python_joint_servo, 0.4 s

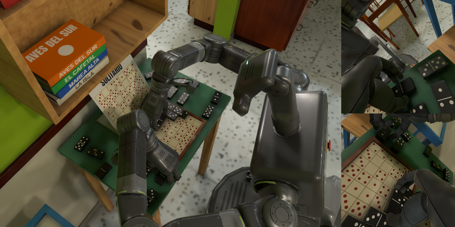R joints 105 27 -62 103 89 -89 -3, 520 -28 35, -4 -18 -98, 22 96 -19, 51, tips 15 14 124, 24 80 125, 7 80 125, -10 42 56, -22 42 51. L joints 125 34 -94 102 131 -111 -120, 438 158 22, 0 0 -100, 97 -23 0, 36, tips 15 -21 125, 24 -72 126, 6 -72 125, -10 -40 66, -22 -39 60. Torso joints 54. Base. Camera 301 473 877, 19 -53 -83, -94 -34 0
right.servo_j([1.831, 0.463, -1.077, 1.799, 1.552, -1.555, -0.052])
right.gripper.move(0.051)
right.move_thumb(0.015, 0.014, 0.124)
right.move_index(0.024, 0.080, 0.125)
right.move_middle(0.007, 0.080, 0.125)
right.move_ring(-0.010, 0.042, 0.056)
right.move_little(-0.022, 0.042, 0.051)
left.servo_j([2.188, 0.598, -1.639, 1.784, 2.294, -1.941, -2.087])
left.gripper.move(0.036)
left.move_thumb(0.015, -0.021, 0.125)
left.move_index(0.024, -0.072, 0.126)
left.move_middle(0.006, -0.072, 0.125)
left.move_ring(-0.010, -0.040, 0.066)
left.move_little(-0.022, -0.039, 0.060)
torso.move(0.054)
base.move(0.000, 0.000, 0.000)

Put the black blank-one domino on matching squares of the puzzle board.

right.servo_j([1.815, 0.474, -1.080, 1.798, 1.545, -1.547, -0.068])
right.gripper.move(0.037)
right.move_thumb(0.016, 0.028, 0.122)
right.move_index(0.024, 0.072, 0.124)
right.move_middle(0.006, 0.071, 0.123)
right.move_ring(-0.010, 0.042, 0.057)
right.move_little(-0.021, 0.041, 0.052)
left.servo_j([2.205, 0.594, -1.680, 1.784, 2.294, -1.918, -2.115])
left.move_thumb(0.014, -0.021, 0.125)
left.move_ring(-0.010, -0.041, 0.065)
left.move_little(-0.021, -0.039, 0.060)
torso.move(0.056)
